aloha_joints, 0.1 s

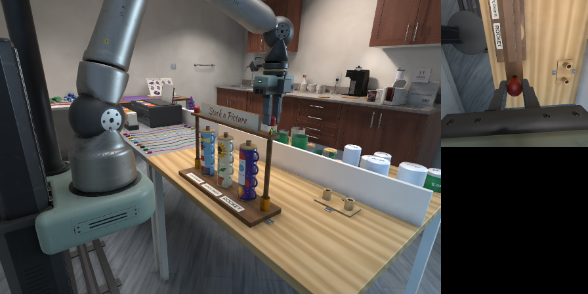R joints -20 18 -47 110 15 58 56, 461 -147 314, 0 0 -100, 100 2 0, 25. Torso joints 590. Base. Camera -58 -618 455, 56 77 -31, 81 -58 1
[-0.347, 0.309, -0.812, 1.919, 0.268, 1.020, 0.973, 0.23, 0.590, 0.000, 0.000, 0.000]

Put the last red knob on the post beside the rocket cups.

[-0.344, 0.315, -0.808, 1.921, 0.274, 1.014, 0.969, 0.00, 0.590, 0.000, 0.000, 0.000]
